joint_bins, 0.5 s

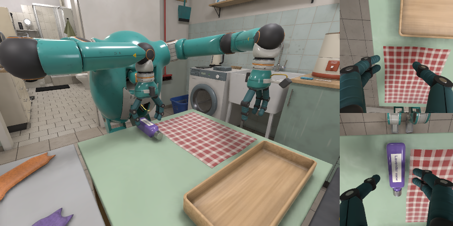R joints 101 58 -68 132 90 -90 5, 361 -97 862, 0 1 -100, -3 100 1, 71, tips 0 -45 146, 12 43 147, -12 43 147. L joints 114 48 -78 65 -83 91 -48, 628 153 911, -1 -1 -100, 0 -100 1, 70, tips 0 44 146, 12 -43 147, -12 -43 147. Torso joints 396. Base. Camera 862 -375 1118, -74 56 -38, 61 80 1

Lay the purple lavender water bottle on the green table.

126 127 126 128 124 129 128 144 128 128 128 128 128 128 128 128 128 127 127 127 126 127 126 127 144 128 128 128 128 128 128 128 128 128 128 128 128 128
